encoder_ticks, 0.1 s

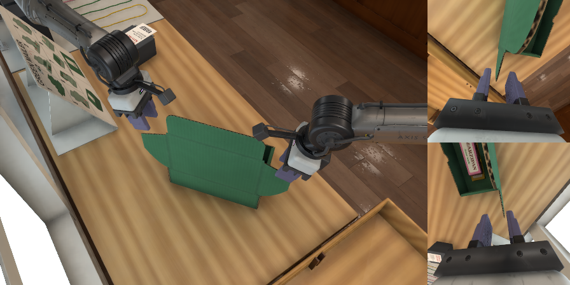R joints 27 42 -86 127 35 -75 -22, 211 -102 252, -7 22 -97, 96 28 0, 30. L joints -13 61 -59 133 16 -58 -4, 127 223 235, 6 -25 -97, -96 -28 1, 30. Torso joints 732. Base. Camera 552 313 858, -50 -33 -80, -57 82 2
2356,2524,1070,3492,2446,1196,1796,30,1894,2743,1379,3565,2232,1390,2005,30,732,0,0,2048

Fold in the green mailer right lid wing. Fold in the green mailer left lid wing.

2353,2512,1072,3451,2459,1232,1774,30,1894,2742,1379,3565,2231,1390,2006,30,732,0,0,2048
